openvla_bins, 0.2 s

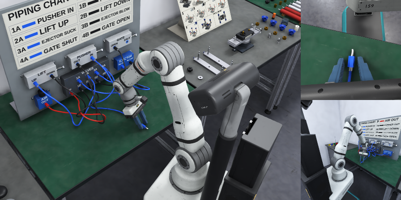R -36 111 1620, 38 81 45, -50 59 -63, 28. Base. Camera 1222, 4 -72 -69

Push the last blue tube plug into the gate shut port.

128 130 129 128 128 128 66 128 128 128
